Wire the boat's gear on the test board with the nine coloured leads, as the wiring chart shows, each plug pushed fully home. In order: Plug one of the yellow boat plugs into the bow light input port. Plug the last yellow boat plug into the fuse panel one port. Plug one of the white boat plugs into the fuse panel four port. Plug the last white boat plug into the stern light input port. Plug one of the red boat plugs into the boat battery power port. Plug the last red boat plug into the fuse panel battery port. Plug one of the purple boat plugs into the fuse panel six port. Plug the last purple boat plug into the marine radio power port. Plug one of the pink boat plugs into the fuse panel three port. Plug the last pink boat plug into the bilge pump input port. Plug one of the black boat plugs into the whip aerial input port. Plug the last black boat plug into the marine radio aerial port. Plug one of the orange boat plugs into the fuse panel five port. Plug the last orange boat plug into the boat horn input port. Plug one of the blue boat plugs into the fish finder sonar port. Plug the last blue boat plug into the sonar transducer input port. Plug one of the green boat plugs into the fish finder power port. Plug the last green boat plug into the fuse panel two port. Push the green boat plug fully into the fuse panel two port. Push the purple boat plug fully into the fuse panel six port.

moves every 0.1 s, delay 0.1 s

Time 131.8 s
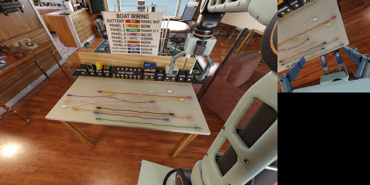C546 R559578357500600499597500476138e543503271

hold
B500501500
B500504501
B500509503
B500514504
B500518505
B501521506
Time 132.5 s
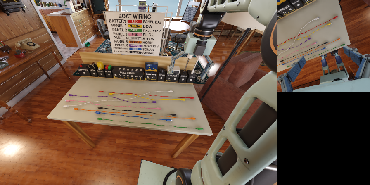C546 R559578357500600500597500476138e542503271

B501524508
B500528509
B500532509
B500534510
B501536511
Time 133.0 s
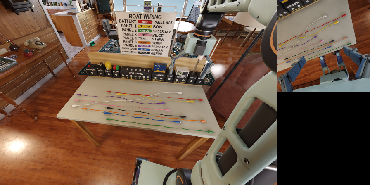C546 R559578357500600500597500476138e541503272

B501536511
B501537511
B500538511
B500538511
B500537511
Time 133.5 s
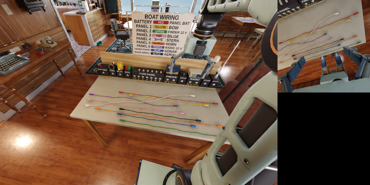C546 R559578357500600499597500476138e541503271

B500536511
B500534510
B501532509
B501530509
B501527508
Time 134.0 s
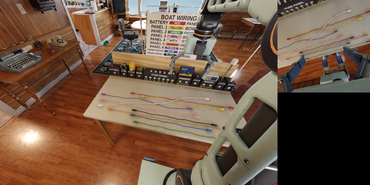C546 R559578357500600500597500476138e541503271

B500524507
B500519506
B500515505
B500511504
B500507502
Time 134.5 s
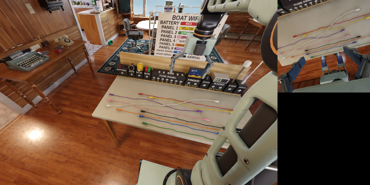C546 R559578357500600499597500476138e542503271

hold
hold
hold
R495508507501494501460
R489518514503487502460
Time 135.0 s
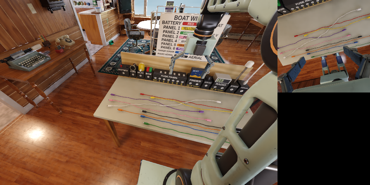C546 R559578357500600500597500477138e543503272

R486526519504482503460
R484529521505478503460
R485530522506476503460
R485530521506475504460
R486529520506475504460
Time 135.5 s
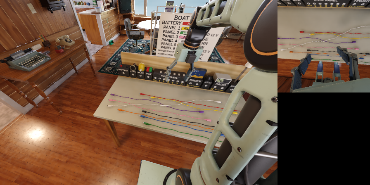C546 R551593368493600506599506516098e544506279

R486529519506475504460
R488529517506475504460
R488529516506475504500
R489529516506476504460
R489529515506476504460
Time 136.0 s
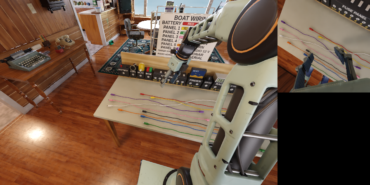C546 R544609378481598510579509560070e548511290

R489530515506475504460
R489531514506475504473
R490533513506475504500
R490535513506475504500
R490537511506476504500
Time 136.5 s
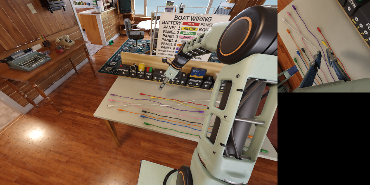C546 R538626385469595508542506590022e556520303

R490537509506477503500
R493532505505482502500
R495524503503487502500
R498513501502493501500
hold
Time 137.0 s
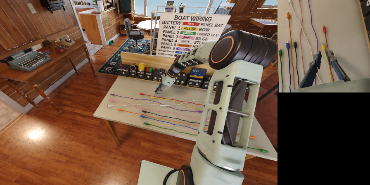C546 R534642389462592503509501600022e562530312

hold
hold
R494512501
R489524501
R489526501
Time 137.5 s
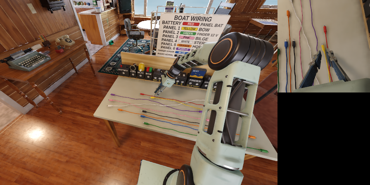C546 R532646389462592503509500600022e561533315

R493519501
R496510500
hold
hold
hold
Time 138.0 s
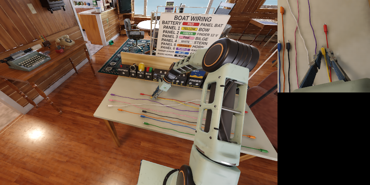C546 R530653389462592504509499600022e561535317

hold
R499502500499500501486
hold
hold
hold
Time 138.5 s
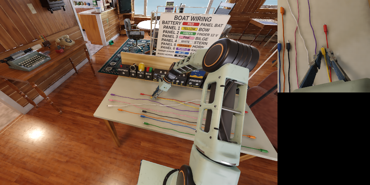C546 R530652389462592504509500600020e561535317

hold
hold
hold
hold
hold
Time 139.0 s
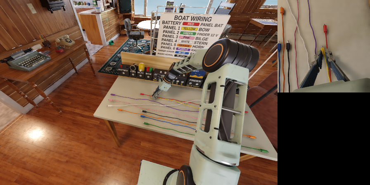C546 R530653389462592504509500600013e562535317

hold
R499493502500504500500
R499484506500510500500
R499478512500517500500
R497479515500523500500
R495482517500526500500
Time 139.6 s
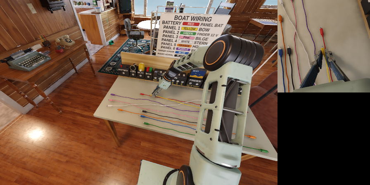C546 R529646393463592511528500596013e558530313

R493484518500526500500
R493487519500526500500
R492489518500526500500
R492491519501526500500
R491492519501527500500
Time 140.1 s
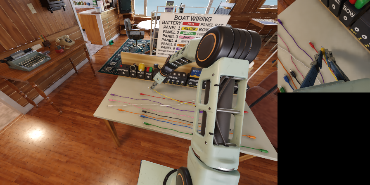C546 R525639403472592527570500572013e546525311

R491493520500527500500
R491494520500526500500
R491497520500526500500
R491498520500527499500e459510505
R490500521500527499500e457515506
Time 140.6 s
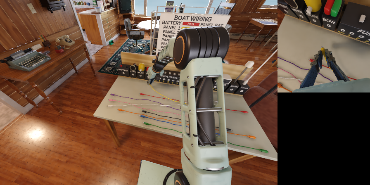C546 R521636413488592536596501530013e528528313

R490502521501526500500e461519508
R493506522501526500500
R494509521501524500500
R496512517501518500500
R499512512501512500500
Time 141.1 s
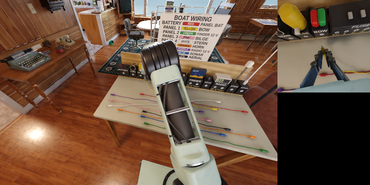C546 R517639424506593537599500484013e511540318

R501508506500506500500
R501502502500502500500
hold
hold
R502501504
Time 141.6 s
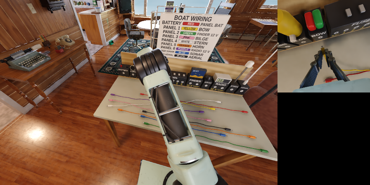C546 R517641427509592537597500475013e510543320

R504501509
R505501511
R504500512
R504500511
R504500511
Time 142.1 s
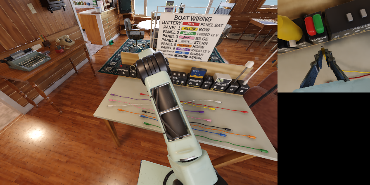C546 R519642432509593537597500476013e512548324

R503500513501500500500
R504499514
R503499514
R504499514
R504499512
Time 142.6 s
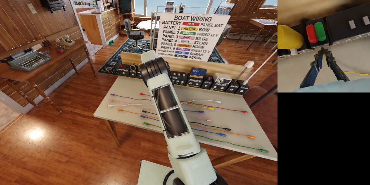C546 R520642438509593536597500475013e515555329

hold
R502498504
R501499500
R501499499
hold
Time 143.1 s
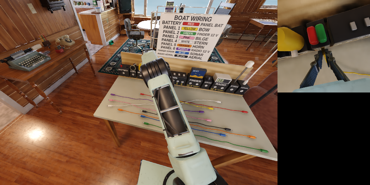C546 R520642438509592537597501476013e515553327

R502499500
hold
R502499500500500499514
R502499500500500499509
hold
hold
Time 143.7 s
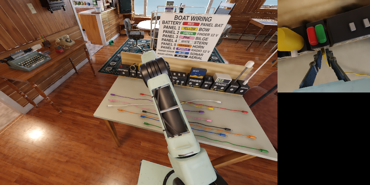C546 R521641438509592537597500476022e515553327

R499498499500501500500
R501487493500502500500
R506476485500505500500
R521473474500511501500
R537479466500516501500
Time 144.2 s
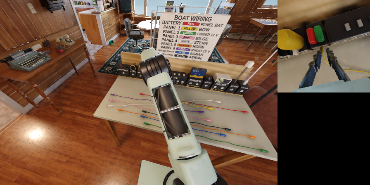C546 R523635433511592537595500470022e513544322

R548486462499519500500
R551491461499521500500
R553495462499522500500e499483486
R554497463499523500500
R554499463499524500500
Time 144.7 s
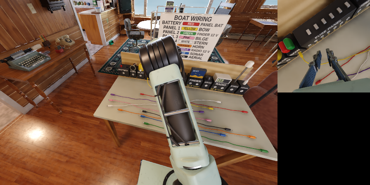C546 R549629413523592531578501438022e514531312

R555500463499525500500
R554502464499524500500
R554503465499524499500
R555504465499525499500
R554505465499524500500
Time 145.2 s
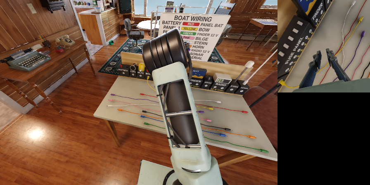C546 R579629394534593517543501410022e518529311

R555506465499524500500e512509512
R555508464499524500500e514511514
R555510465499523500500e518512515
R555512466500522500500
R552514468500520500500
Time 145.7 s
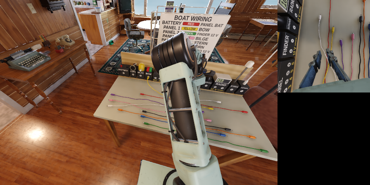C546 R608634375537593500500500400022e527534318

R546517471500517499500
R537519478500514499500
R523518487500509500500
R510511494500504500500
R503504498
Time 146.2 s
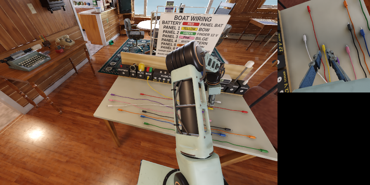C546 R628643363536593490474500403022e538541324

R500500500
hold
R500502500
R503513501
R506524501499501500500
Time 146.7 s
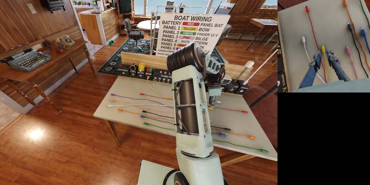C546 R629645363536593491474500403022e538542325

R507525500
R506519499
R504510499
hold
hold
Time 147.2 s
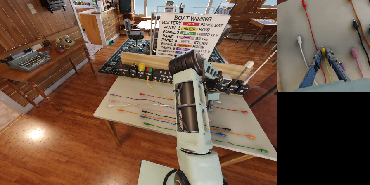C546 R631653363536593489473499404022e541547328

hold
R500501500500500500486
hold
hold
R500500500
hold
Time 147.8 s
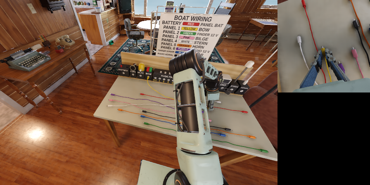C546 R631654363536593490473500404013e541547328

hold
R500497501
R499486506500497499500
R496473512500492500500
R484464520500486500500
